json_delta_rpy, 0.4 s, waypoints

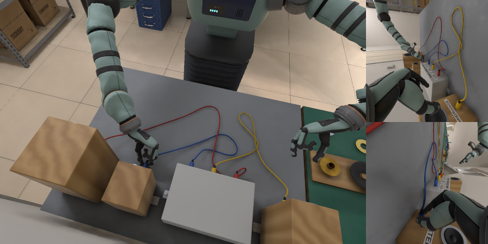R 727 -142 46, 71 3 -70, -4 100 0, 5, tips 17 27 104, 13 51 104, 6 38 52. L 638 280 155, 70 -2 -71, 3 100 0, 26, tips 13 -13 105, 13 -66 105, 6 -37 62. Base. Camera 897 -2 635, -50 -9 -86, -23 97 3

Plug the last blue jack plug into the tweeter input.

{"right": {"position": {"x": -16.4, "y": 1.1, "z": -1.5}, "rotation": {"roll": -0.1, "pitch": 0.1, "yaw": -3.2}, "grip": 0.18, "thumb": {"thumb_x": -3.2, "thumb_y": -7.5, "thumb_z": -0.1}, "index": {"index_x": 0.0, "index_y": 7.8, "index_z": 1.0}, "middle": {"middle_x": 0.0, "middle_y": -1.0, "middle_z": 7.3}}, "left": {"position": {"x": -0.6, "y": 0.1, "z": 0.4}, "thumb": {"thumb_x": -0.1, "thumb_y": -0.1, "thumb_z": 0.0}, "index": {"index_x": -0.1, "index_y": -0.2, "index_z": 0.1}, "middle": {"middle_x": 0.0, "middle_y": -0.1, "middle_z": -0.5}}, "base": {"forward": -0.3, "left": 0.0, "turn_left": 0.0}}
